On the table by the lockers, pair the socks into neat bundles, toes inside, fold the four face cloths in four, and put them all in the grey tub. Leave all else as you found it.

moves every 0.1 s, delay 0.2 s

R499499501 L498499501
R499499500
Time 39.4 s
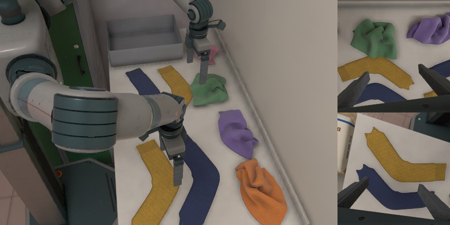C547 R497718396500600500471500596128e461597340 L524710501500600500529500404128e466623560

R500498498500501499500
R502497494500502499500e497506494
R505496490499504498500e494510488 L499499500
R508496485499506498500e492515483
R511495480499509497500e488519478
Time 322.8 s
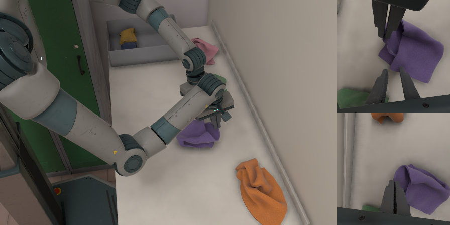C547 R542738455518596523406524475003e463696391 L529746474513598488416505446030e463647537

hold
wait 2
R500500501
hold
hold
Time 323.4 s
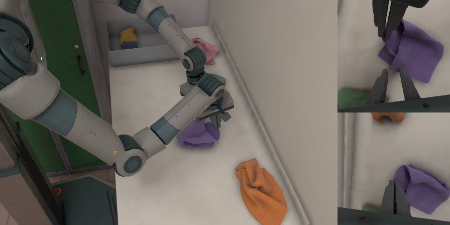C547 R542738455518596523406524475003e463696391 L529746474513598488416505446030e463647537

hold
hold
hold
L501500498497500503503
L504501497495501507505
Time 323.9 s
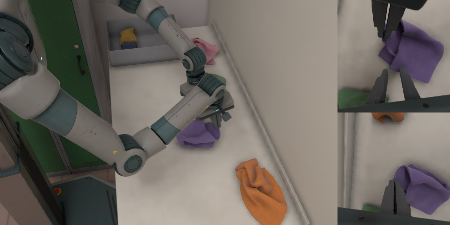C547 R543739455518596523406524475003e463696391 L529746474513598488416505446030e463647537

L505505496492502511500
L505508495491503513500
L502511496492503512500
L500511496493502509500
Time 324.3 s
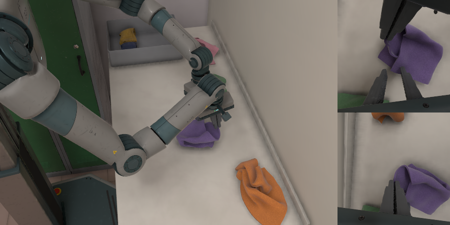C547 R543739455518596523406524475003e463696391 L530747474505598483415495447035e464648534

L498508498495501506500
hold
hold
hold
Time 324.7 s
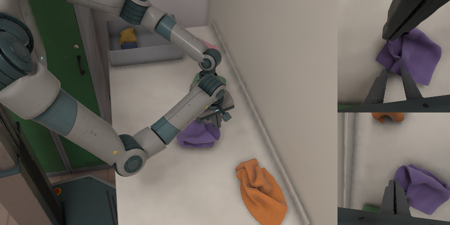C547 R543739455518596523406524475003e463696391 L531751473493597475415481450035e465652525

hold
L499501500
L498502500501500500493
L497502499
L496501498500500500487
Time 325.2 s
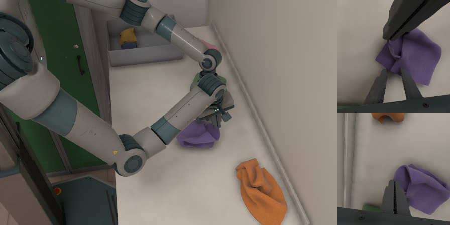C547 R543739455518596523406524475003e463696391 L531751473493597475415481451035e465652525

L495501497
L494500497500500499493
L494500497
L494499497500500500493
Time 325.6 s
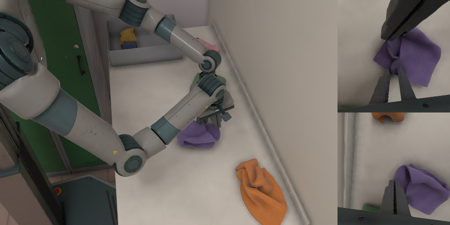C547 R543739455518596523406524475003e463696391 L530752472493597475415481450013e465653524

L494499497500500500493
L494499497
L495499498
hold
